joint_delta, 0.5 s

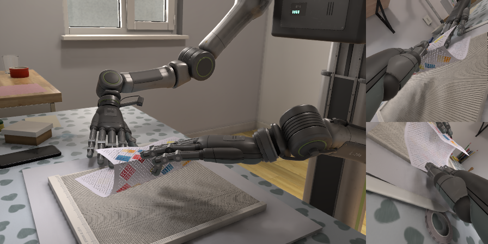R joints 42 3 46 56 -69 -83, 742 -48 722, 13 21 -97, 17 96 23, 35, tips 66 124 89, 32 170 115, 5 183 121, -21 172 116, -47 143 105. L joints 9 17 99 52 -52 -40, 648 243 777, 39 -23 -89, -71 55 -45, 11, tips 67 -123 89, 32 -167 120, 5 -137 148, -21 -172 116, -47 -146 101. Torso joints 738. Camera 928 766 1106, -41 -86 -30, -90 43 3

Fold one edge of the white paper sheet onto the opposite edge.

R504497494481499507485t500500500i500500500m501491509r500500500l500503496 L502493501492500502501t500500500i500497495m500500500r499500500
